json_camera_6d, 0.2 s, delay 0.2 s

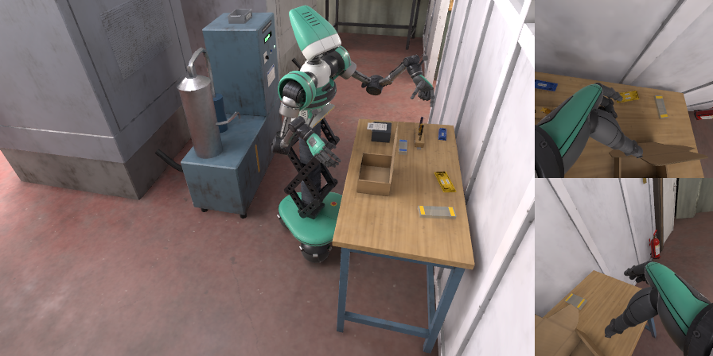R 306 -109 1625, 84 43 32, -1 61 -79, 96, tips 15 -12 123, 21 106 124, 4 106 125, -13 107 122, -28 104 102. L 784 -390 1834, -30 94 -18, -94 -33 -13, 67, tips 15 10 124, 15 -100 125, 6 -43 75, -10 -40 66, -22 -39 60. Base. Camera 1302, -9 -77 -63
{"right": {"position": [0.306, -0.109, 1.625], "rotation": [0.535, -0.667, -0.518, -0.006, 0.611, -0.792], "gripper": 0.096, "thumb": [0.015, -0.012, 0.123], "index": [0.021, 0.106, 0.124], "middle": [0.004, 0.106, 0.125], "ring": [-0.013, 0.107, 0.122], "little": [-0.028, 0.104, 0.102]}, "left": {"position": [0.784, -0.390, 1.834], "rotation": [0.177, -0.126, -0.976, -0.936, -0.328, -0.127], "gripper": 0.067, "thumb": [0.015, 0.010, 0.124], "index": [0.015, -0.100, 0.125], "middle": [0.006, -0.043, 0.075], "ring": [-0.010, -0.040, 0.066], "little": [-0.022, -0.039, 0.060]}, "base": [0.000, 0.000, 0.000]}

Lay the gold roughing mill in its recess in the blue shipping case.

{"right": {"position": [0.306, -0.110, 1.626], "rotation": [0.535, -0.667, -0.518, -0.006, 0.610, -0.792], "gripper": 0.096, "thumb": [0.015, -0.012, 0.123], "index": [0.021, 0.106, 0.124], "middle": [0.004, 0.106, 0.125], "ring": [-0.013, 0.107, 0.122], "little": [-0.028, 0.104, 0.102]}, "left": {"position": [0.789, -0.381, 1.928], "rotation": [0.293, -0.142, -0.945, -0.950, -0.154, -0.272], "gripper": 0.040, "thumb": [0.015, -0.008, 0.125], "index": [0.015, -0.078, 0.126], "middle": [0.006, -0.043, 0.075], "ring": [-0.010, -0.040, 0.066], "little": [-0.021, -0.039, 0.060]}, "base": [0.000, 0.000, 0.000]}
